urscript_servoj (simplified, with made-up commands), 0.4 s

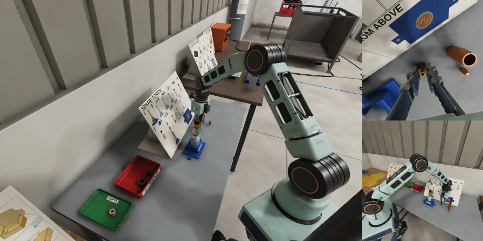R joints 4 47 5 85 -4 48 -20, 602 -8 30, 0 1 -100, 37 -93 0, 17. Torso joints 303. Base. Camera -54 491 721, 68 -40 -62, -49 -87 3
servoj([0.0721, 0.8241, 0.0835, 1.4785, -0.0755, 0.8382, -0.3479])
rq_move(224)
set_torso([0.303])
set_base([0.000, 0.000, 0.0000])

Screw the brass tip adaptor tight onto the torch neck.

servoj([0.1546, 0.7262, 0.2085, 1.4680, -0.1645, 0.9517, -0.7614])
rq_move(239)
set_base([0.000, 0.000, -0.0004])
